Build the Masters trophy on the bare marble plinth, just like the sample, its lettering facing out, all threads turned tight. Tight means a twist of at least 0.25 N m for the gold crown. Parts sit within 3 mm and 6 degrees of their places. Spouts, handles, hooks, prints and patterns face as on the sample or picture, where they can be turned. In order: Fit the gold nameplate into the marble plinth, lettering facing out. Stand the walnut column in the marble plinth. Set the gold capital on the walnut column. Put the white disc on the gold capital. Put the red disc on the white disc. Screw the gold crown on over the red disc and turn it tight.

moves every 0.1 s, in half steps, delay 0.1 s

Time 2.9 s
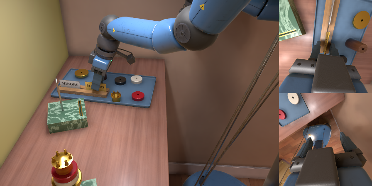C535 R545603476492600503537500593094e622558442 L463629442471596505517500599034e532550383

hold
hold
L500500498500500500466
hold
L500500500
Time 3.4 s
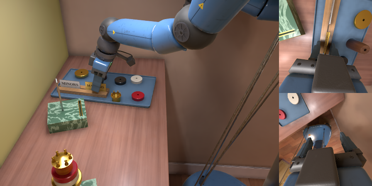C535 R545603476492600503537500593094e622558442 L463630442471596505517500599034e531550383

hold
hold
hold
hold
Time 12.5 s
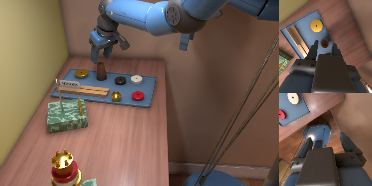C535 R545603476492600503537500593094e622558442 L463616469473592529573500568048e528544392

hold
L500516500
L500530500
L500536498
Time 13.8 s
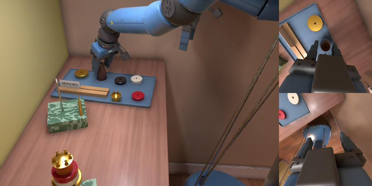C535 R545603476492600503537500593094e622558442 L463626469473592529573500568048e525541395

hold
hold
hold
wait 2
L500484496
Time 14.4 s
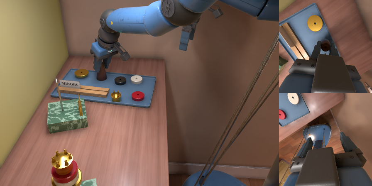C535 R545603476492600503537500593094e622558442 L463626469473592529573500568032e525541395

L497468492
L491450477
L485436459
L481434444
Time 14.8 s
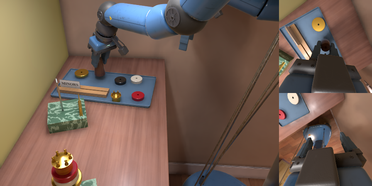C535 R545603476492600503537500593094e622558442 L462618466473592529573500568032e528545391

L478438432
L476442428
L473444427
L471446425
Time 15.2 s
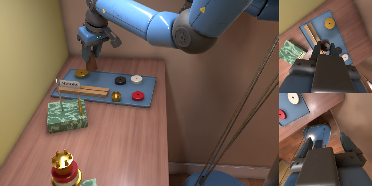C535 R545603476492600503537500593094e622558442 L457604451473592529573500568032e531551380

L473446425
L473448423
L471450423
L471454421
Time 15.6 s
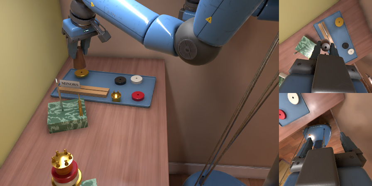C535 R545603476492600503537500593094e622558442 L451592433473592529573500568032e531553372

L471456421
L471468421
L471480425
L477494440
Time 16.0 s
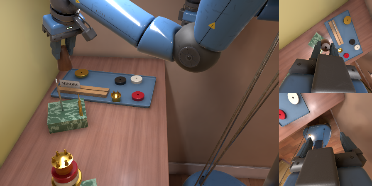C535 R545603476492600503537500593094e622558442 L445584416473592529573500568032e529554367

L483504458
L489506475
L494504485
hold
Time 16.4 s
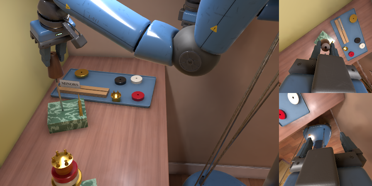C535 R545603476492600503537500593094e622558442 L441584407473592529573500568032e528554363

hold
hold
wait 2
L498510502
L498524504
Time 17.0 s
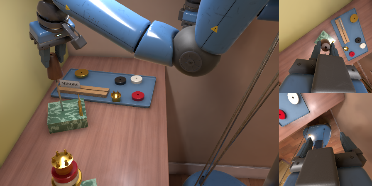C535 R545603476492600503537500593094e622558442 L441585407473592529573500568032e528554363

L500536502
L500544500
L500558500
L500570500
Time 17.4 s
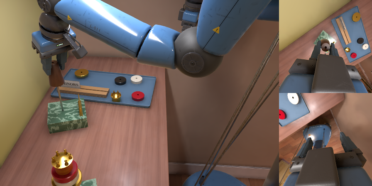C535 R545603476492600503537500593094e622558442 L441592407474592528573500568032e530555363

L500574500
L500572500
L502564498
L502552498
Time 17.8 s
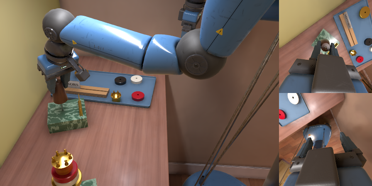C535 R545603476492600503537500593094e622558442 L441609407474592529573500568032e531555362

L502534500
L500518500
L500508500
hold
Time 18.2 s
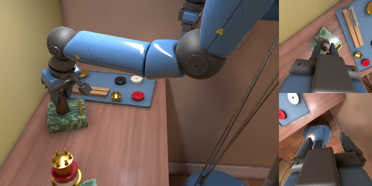C535 R545603476492600503537500593094e622558442 L441617407473592529573500568032e531555362

hold
hold
hold
hold
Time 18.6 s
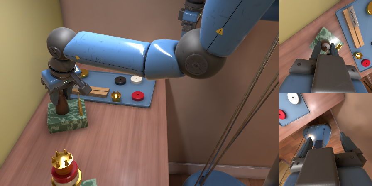C535 R545603476492600503537500593094e622558442 L441617407473592529573500568032e531555362

hold
L502500500500500500512
hold
hold
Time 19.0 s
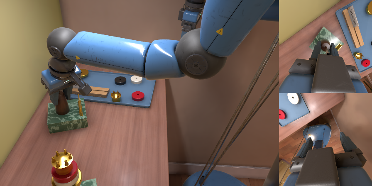C535 R545603476492600503537500593094e622558442 L441617407473592529573500568032e531555362

hold
hold
hold
L498490502
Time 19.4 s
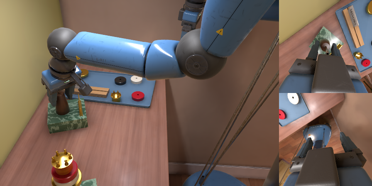C535 R545603476492600503537500593094e622558442 L441618407473592529573500568044e531555362

L496474502
L491458513500502500500
L485446530500506500500
L482446552502512502527
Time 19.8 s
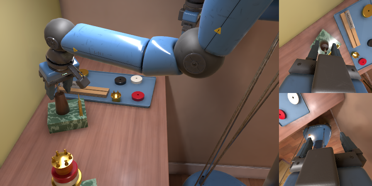C535 R545603476492600503537500593094e622558442 L440611409474592529574500567044e530555363

L483454577502516502500
L487464592502520502500
L497470599504520502500
L506476600504520504500
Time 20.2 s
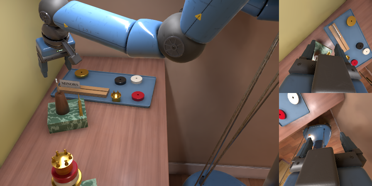C535 R545603476492600503537500593094e622558442 L436601427476591534582500557071e522550370

L512478599504522504500
L516478601504522502500
L518478601504520502500
L518478599504520502500
